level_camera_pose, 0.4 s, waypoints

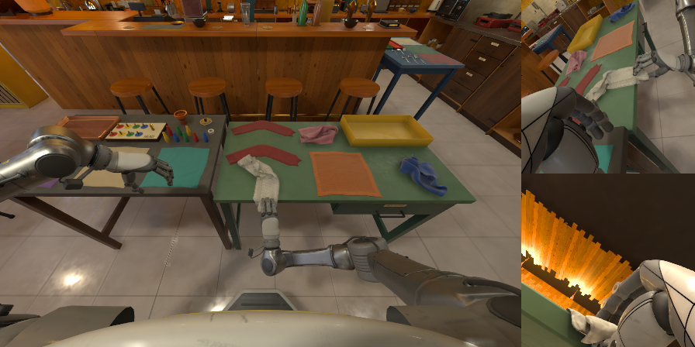R 20 657 382, -5 18 98, -1 -98 18, 17, tips 16 32 134, 25 65 136, 6 65 135, -11 66 132. L -341 458 330, 0 100 0, -87 0 -50, 69, tips 12 -8 134, 25 -94 135, 7 -93 135, -11 -94 131. Base. Head 0 50. Camera 1457, 0 77 64, 100 0 0
R505664345495518598499402518017t500500500i500500500m500500500r500500500 L415614332500600500413500450069t500500500i500500500m500500500r500500500 B500500500 E500500

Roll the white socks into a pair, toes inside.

R505664345495518598499402518010t501506500i500498500m500498500r500498500
